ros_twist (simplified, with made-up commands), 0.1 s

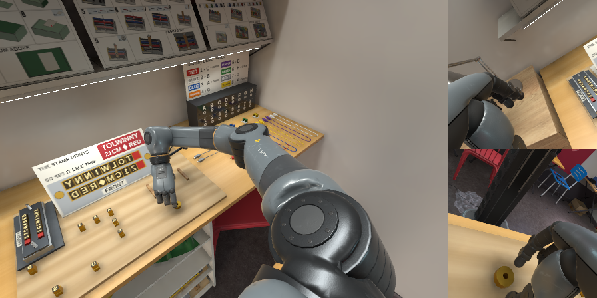R 534 -308 920, 0 0 -100, -77 63 0, 19, tips 17 22 123, 26 71 125, 6 43 75, -13 40 66. L 569 209 1302, 0 0 -100, -100 0 0, 96, tips 17 13 122, 29 -106 123, 6 -107 125, -18 -107 121. Base. Head -51 38. Camera 105 -67 1494, 50 -62 -61, -78 -63 0

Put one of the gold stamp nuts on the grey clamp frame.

right_twist: {linear: {x: -0.018, y: -0.008, z: -0.050}, angular: {x: 0.00, y: 0.00, z: 0.00}}
right_gripper: {position: 0.020}
right_thumb: {thumb_x: 0.000, thumb_y: 0.000, thumb_z: 0.000}
right_index: {index_x: 0.000, index_y: 0.000, index_z: 0.000}
right_middle: {middle_x: 0.000, middle_y: 0.000, middle_z: 0.000}
right_ring: {ring_x: 0.000, ring_y: 0.000, ring_z: 0.000}
left_twist: {linear: {x: 0.000, y: 0.000, z: 0.000}, angular: {x: 0.00, y: 0.00, z: 0.00}}
left_gripper: {position: 0.096}
left_thumb: {thumb_x: 0.000, thumb_y: 0.000, thumb_z: 0.000}
left_index: {index_x: 0.000, index_y: 0.000, index_z: 0.000}
left_middle: {middle_x: 0.000, middle_y: 0.000, middle_z: 0.000}
left_ring: {ring_x: 0.000, ring_y: 0.000, ring_z: 0.000}
cmd_vel: {linear: {x: 0.000, y: 0.000}, angular: {z: 0.00}}
head: {pan: 0.00, tilt: 0.00}
